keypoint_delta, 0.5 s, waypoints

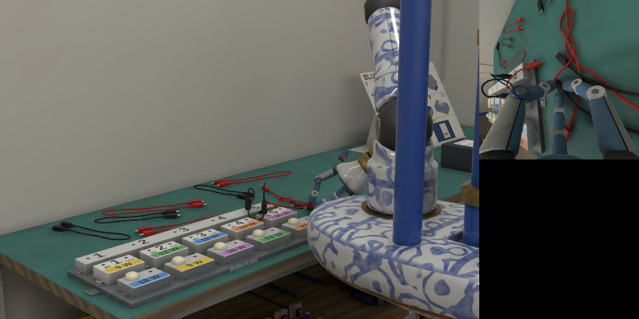R 186 572 1823, -76 64 13, 63 77 -11, 13, tips 0 -15 147, 13 7 147, -13 7 146. Base. Camera 599, 0 24 97, 100 2 0

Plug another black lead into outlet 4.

R484508501502504500497497501t500500500i498500499m502500499 B500500500
